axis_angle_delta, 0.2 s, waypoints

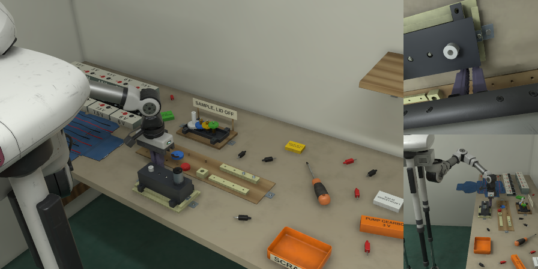R 672 35 45, 0 -1 -100, 13 99 -1, 8. Camera -229 -677 892, 72 44 -55, 49 -87 -6

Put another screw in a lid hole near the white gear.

position: 0.1 0.0 -0.1; rotation: 0.99 0.16 -0.06 0.1; gripper: 0.0
